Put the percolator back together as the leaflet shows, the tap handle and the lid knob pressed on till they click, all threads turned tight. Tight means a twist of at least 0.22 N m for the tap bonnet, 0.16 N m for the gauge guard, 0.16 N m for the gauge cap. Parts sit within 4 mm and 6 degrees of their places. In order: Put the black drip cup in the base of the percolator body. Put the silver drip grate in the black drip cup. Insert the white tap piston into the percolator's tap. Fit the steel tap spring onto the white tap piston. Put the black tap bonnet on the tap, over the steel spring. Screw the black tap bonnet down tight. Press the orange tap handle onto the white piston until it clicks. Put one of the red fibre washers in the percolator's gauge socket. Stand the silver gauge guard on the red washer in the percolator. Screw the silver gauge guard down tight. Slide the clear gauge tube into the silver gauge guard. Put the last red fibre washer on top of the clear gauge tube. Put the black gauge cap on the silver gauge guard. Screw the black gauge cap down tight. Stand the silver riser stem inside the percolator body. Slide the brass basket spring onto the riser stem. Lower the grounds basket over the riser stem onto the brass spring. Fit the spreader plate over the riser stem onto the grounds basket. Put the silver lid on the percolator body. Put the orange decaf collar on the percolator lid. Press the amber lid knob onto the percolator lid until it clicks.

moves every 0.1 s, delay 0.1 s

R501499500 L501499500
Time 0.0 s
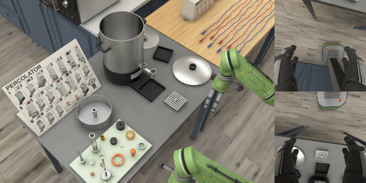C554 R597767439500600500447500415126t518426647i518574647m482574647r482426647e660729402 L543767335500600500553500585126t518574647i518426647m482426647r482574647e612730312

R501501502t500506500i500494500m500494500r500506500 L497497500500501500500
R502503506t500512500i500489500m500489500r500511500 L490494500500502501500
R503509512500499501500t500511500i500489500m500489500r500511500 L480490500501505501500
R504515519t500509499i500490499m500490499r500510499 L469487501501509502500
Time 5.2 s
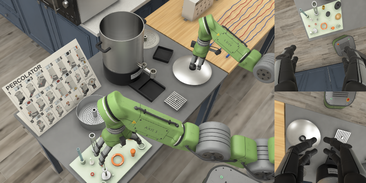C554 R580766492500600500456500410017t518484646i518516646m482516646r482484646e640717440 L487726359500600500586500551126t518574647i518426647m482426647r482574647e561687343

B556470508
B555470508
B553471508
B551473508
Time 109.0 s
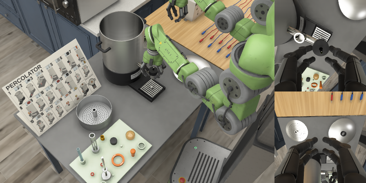C554 R559746555500600500574500433012t519486646i518514647m482514647r482486646e607702497 L525769477500600500596500471042t519530646i518472647m482479647r482521647e566707412

Lm500506500r500495500
Lm500506500r500495500
Lm500506500r500495500
Lm500506500r500495500
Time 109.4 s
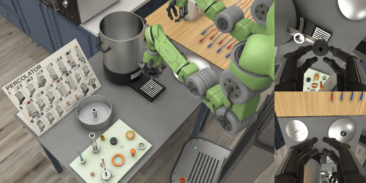C554 R559746555500600500574500433012t519486646i518514647m482514647r482486646e607702497 L525769478500600500595500470042t518530646i518472647m482486647r482515647e567707412

Lm500506499r500494499
Lm500506499r500494499
Lm500505500r500495500
L500499498500503500500r500496500
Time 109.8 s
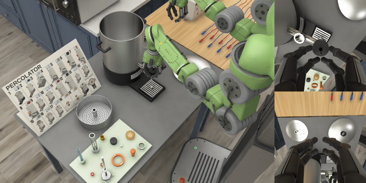C554 R559746555500600500574500433012t519486646i518514647m482514647r482486646e607702497 L525769478500600500595500470042t518530646i518472647m482493646r482509646e566707412

L498499499500518500500r500496500
L496500501500535500500t501493499i500512497m500510495r500491496
L494500504500549500500t501482495i500527491m500524486r500478487
L494500506500557500500t500474490i500538482m500534475r500467477
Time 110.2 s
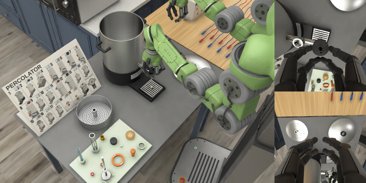C554 R559746555500600500574500433012t519486646i518514647m482514647r482486646e607702497 L524769478500600500581500441039t518528646i518473647m482495647r482507646e566708413

L496499507500562500500t500470487i500543477m500538470r500463472
L498499508500563500500t500468485i500546474m500541466r500460468
L500499508501563500500m500540467r500461469
L502499507501562500500t500469486
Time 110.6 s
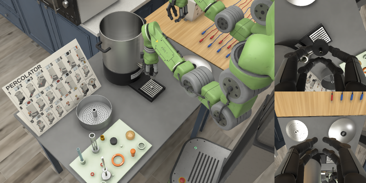C554 R559746555500600500574500433012t519486646i518514647m482514647r482486646e607702497 L522769482501600499508499400036t519526646i518474646m482496645r482505645e563710416

L504499507501562500500
L506499506500561500500
L507499504500555500500
L507499502500548500500
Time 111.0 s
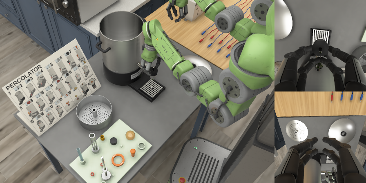C554 R559746555500600500574500433012t519486646i518514647m482514647r482486646e607702497 L523770485500600499430500429036t519526645i518474646m482496645r482505645e563713419

L506499500500536500500
L504499498500526500500
L504499498500522500500
L504499497500521500500
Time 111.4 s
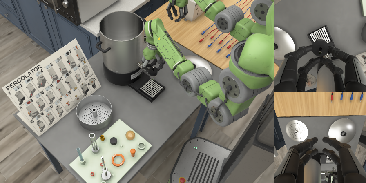C554 R559746555500600500574500433012t519486646i518514647m482514647r482486646e607702497 L525770487500600499405500470036t519526645i518474646m482496645r482505645e564715420

L503499497500521500500
L503499497500520500500
L503499497500520500500
L503499496500521500500
